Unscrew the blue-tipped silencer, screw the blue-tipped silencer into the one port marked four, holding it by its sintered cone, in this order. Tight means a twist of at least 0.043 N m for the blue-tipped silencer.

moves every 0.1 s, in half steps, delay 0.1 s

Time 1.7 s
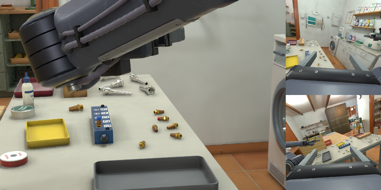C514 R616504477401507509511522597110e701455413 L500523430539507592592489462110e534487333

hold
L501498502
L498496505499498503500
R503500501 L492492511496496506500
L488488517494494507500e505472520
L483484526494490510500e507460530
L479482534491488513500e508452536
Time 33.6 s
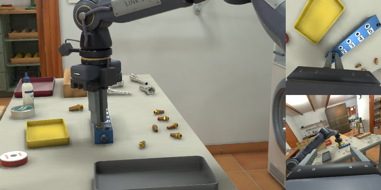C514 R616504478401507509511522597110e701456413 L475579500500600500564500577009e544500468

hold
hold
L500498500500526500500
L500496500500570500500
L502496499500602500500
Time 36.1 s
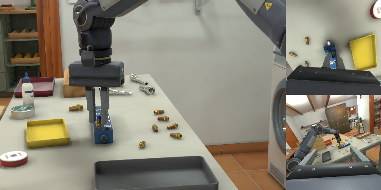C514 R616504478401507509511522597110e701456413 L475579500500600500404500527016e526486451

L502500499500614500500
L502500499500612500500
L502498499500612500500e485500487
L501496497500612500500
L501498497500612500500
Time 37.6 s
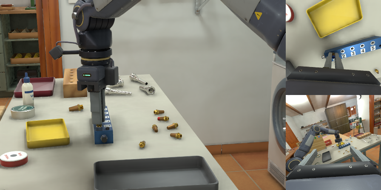C514 R616504478401507509511522597110e701456413 L475579500500600500525500597010e518486444

L501498497500476500500
L501498497500432500500
L501498497500400500500e521500521
L502498499500390500500
L502498499498386501500
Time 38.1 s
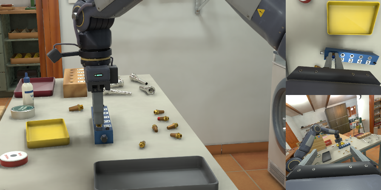C514 R616504478401507509511522597110e701456413 L475579500501600500472500596009e520486445

L502498499498388501500
L502498499500386500500
L502498499500386500500
L502498499500386500500
L500498500500388500500
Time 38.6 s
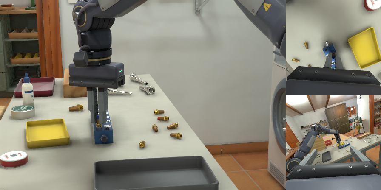C514 R616504478401507509511522597110e701456413 L475579500500600500403500523009e525486450

L499498498500390500500e522508523
L499498498500388500500
L500498500501388502500
L500498500501386502500
L499498498500386500500
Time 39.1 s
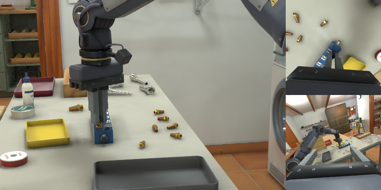C514 R616504478401507509511522597110e701456413 L475579500500600500431500428009e531488455

L499498498500390500500
L499498498500386500500
L499496498500390500500e521516521
L499496498498388501500
L499496498499388503500
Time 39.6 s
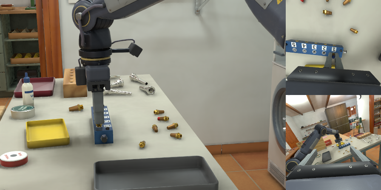C514 R616504478401507509511522597110e701456413 L475579500501600500527500404009e536491460

L499494498501386502500
L499494498501388502500
L499494498500386500500
L499494498500386500500
L501492497498390501500e518520518
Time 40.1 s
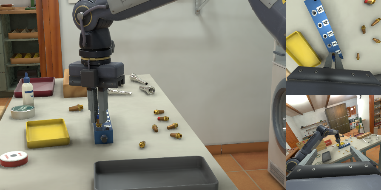C514 R616504478401507509511522597110e701456413 L475579500501600500597499476009e540494464

L501492497499388503500e518520520
L501494497499388503500e517518516
L501494497500388500500
L501494497500412500500
L501494497500456500500
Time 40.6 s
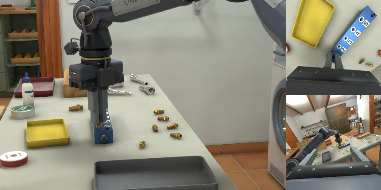C514 R616504478401507509511522597110e701456413 L475579500501600500572499570009e544499468

hold
hold
L501498497500500500500
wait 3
L501498497500500500510
L501498497500500500507
hold
hold
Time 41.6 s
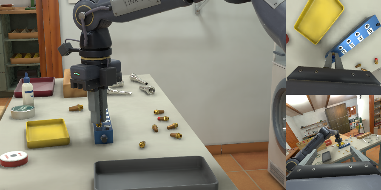C514 R616504478401507509511522597110e701456413 L475579500500600500564500577014e544499468

L502498499500504500500
L502498499500538500500
L502496499500582500500
L499494498501606502500
L499496498501612502500
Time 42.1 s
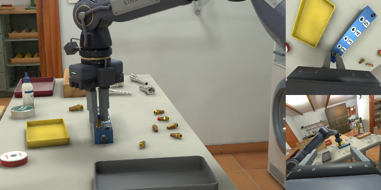C514 R616504478401507509511522597110e701456413 L475579500500600500583500556016e543498467

L501498497500612500500e489490490
L501498497500614500500
L502498499500614500500
L502498499500612500500
L501500497500612500500
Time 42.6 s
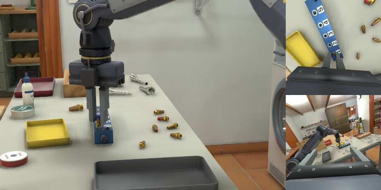C514 R616504478401507509511522597110e701456413 L475578500500600500590500456016e540493463

L501498497500612500500
L502498499500612500500e486492489
L501498497500610500500
L501500497500612500500
L499498498500612500500
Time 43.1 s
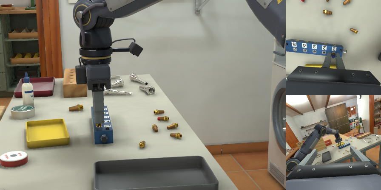C514 R616504478401507509511522597110e701456413 L475579500500600500507500400016e535490459

L499498498500610500500
L502498499500612500500
L502498499500612500500e485494487
L502498499500612500500
L501498497500612500500
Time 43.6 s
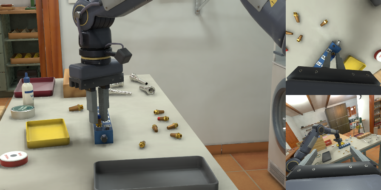C514 R616504478401507509511522597110e701456413 L475579500500600500417500444016e530487454

L501498497500610500500
L502500499500614500500
L502498499500614500500
L501498497500614500500
L501498497500610500500e485502487
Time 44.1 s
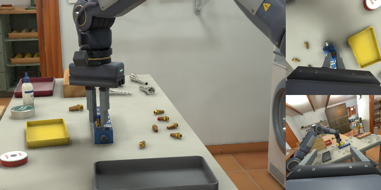C514 R616504478401507509511522597110e701455413 L475579500500600500406500534016e524486449

L501498497500612500500
L502498499500612500500
L500498500502614499500
L499500498502610499500
L501498497500576500500
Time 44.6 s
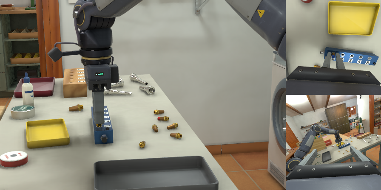C514 R616504478401507509511522597110e701456413 L475579500500600500492500600016e520486445

L504498498500530500500
L502498499
L501498497500500500484
hold
L502498499
hold
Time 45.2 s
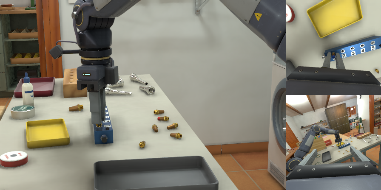C514 R616504478401507509511522597110e701456413 L475579500500600500526500597016e518487443

hold
hold
L501498497501496502500
L501498497501462502500
L501498497500420500500e517498516
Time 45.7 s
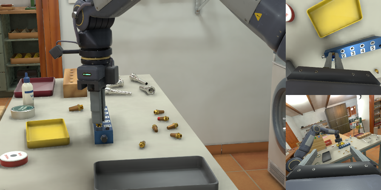C514 R616504478401507509511522597110e701456413 L475579500500600500524500597009e518486443

L501498497500394500500
L502498499500388500500
L502498499500388500500
L502498499500386500500
L501498497500388500500
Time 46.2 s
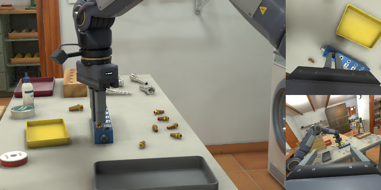C514 R616504478401507509511522597110e701456413 L475579500500600500438500579009e523486447

L501498497500388500500
L499498498500390500500e523508525
L499498498500390500500
L500498500500388500500
L499498498500388500500
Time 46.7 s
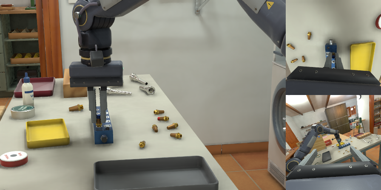C514 R616504478401507509511522597110e701456413 L475579500500600500401500487009e528487452

L499498498500386500500
L499498498500388500500
L499498498498388501500
L499498498498388501500
L499498498501388502500e522514523
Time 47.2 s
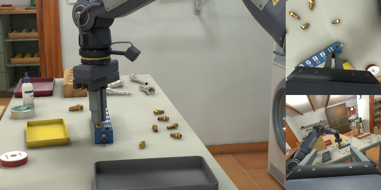C514 R616504478401507509511522597110e701456413 L475579500500600500462500407009e533489457

L499498498501388502500
L499498498500388500500
L499496498500386500500
L499496498499386503500
L499496498499388503500
